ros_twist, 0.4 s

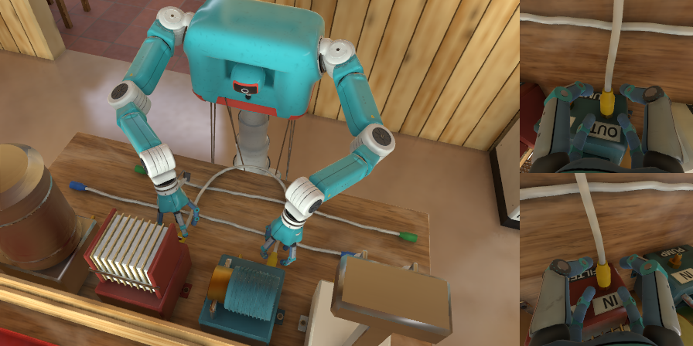R 620 -37 94, 26 28 -92, 70 60 38, 53, tips 0 -34 124, 33 0 124, 0 33 123, -33 0 124. L 619 230 94, 23 -19 -95, -69 66 -30, 54, tips 0 34 123, 33 0 123, 0 -33 123, -33 0 123. Base. Camera 1088 268 1011, -61 -13 -78, -26 96 5

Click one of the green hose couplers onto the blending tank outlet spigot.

right_twist: {linear: {x: -0.079, y: -0.053, z: 0.051}, angular: {x: 0.01, y: 0.03, z: -0.56}}
right_gripper: {position: 0.057}
right_thumb: {thumb_x: 0.000, thumb_y: 0.000, thumb_z: 0.000}
right_index: {index_x: 0.000, index_y: 0.000, index_z: 0.000}
right_middle: {middle_x: 0.000, middle_y: 0.000, middle_z: 0.000}
right_ring: {ring_x: 0.000, ring_y: 0.000, ring_z: 0.000}
left_twist: {linear: {x: -0.081, y: 0.107, z: 0.053}, angular: {x: -0.04, y: 0.00, z: 0.55}}
left_gripper: {position: 0.057}
left_thumb: {thumb_x: 0.000, thumb_y: 0.000, thumb_z: 0.000}
left_index: {index_x: 0.000, index_y: 0.000, index_z: 0.000}
left_middle: {middle_x: 0.000, middle_y: 0.000, middle_z: 0.000}
left_ring: {ring_x: 0.000, ring_y: 0.000, ring_z: 0.000}
cmd_vel: {linear: {x: 0.000, y: 0.000}, angular: {z: 0.000}}
